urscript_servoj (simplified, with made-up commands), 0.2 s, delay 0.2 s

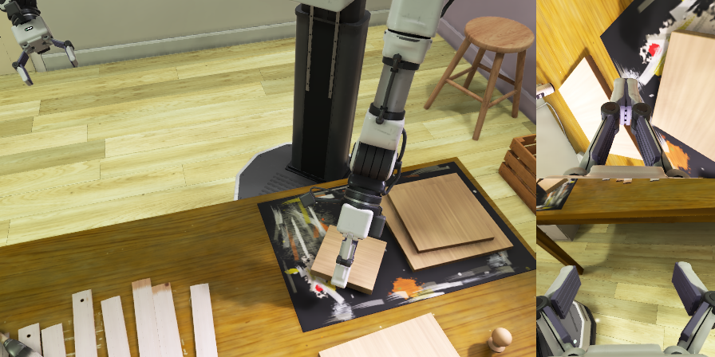R joints 118 38 82 58 -58 50, 630 -351 187, 40 80 -45, 84 -52 -18, 96. L joints 108 19 86 -6 19 85, 702 409 54, 64 9 -77, -76 -11 -64, 0. Torso joints 728. Camera 1160 544 765, -60 -37 -71, -52 86 -1
right: servoj([2.0537, 0.6635, 1.4353, 1.0047, -1.0130, 0.8770])
right: rq_move(0)
left: servoj([1.8829, 0.3361, 1.5013, -0.1094, 0.3265, 1.4753])
left: rq_move(255)
set_torso([0.728])

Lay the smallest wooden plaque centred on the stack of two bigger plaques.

left: servoj([1.8274, 0.3354, 1.4769, -0.1209, 0.3593, 1.5021])
